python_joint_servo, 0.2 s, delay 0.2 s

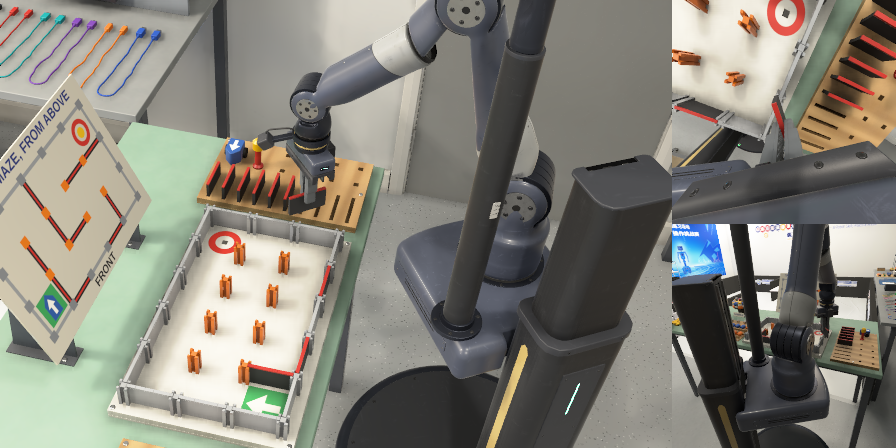R joints -54 28 103 0 49 -44, 283 310 114, 0 0 -100, 99 14 0, 5. Torso joints 507. Base. Camera -840 743 1168, 67 -30 -68, -35 -94 7
arm.servo_j([-0.945, 0.496, 1.789, 0.003, 0.857, -0.766])
arm.gripper.move(0.005)
torso.move(0.507)
base.move(0.000, 0.000, 0.000)

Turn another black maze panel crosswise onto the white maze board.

arm.servo_j([-1.064, 0.470, 1.830, 0.008, 0.840, -0.365])
arm.gripper.move(0.000)
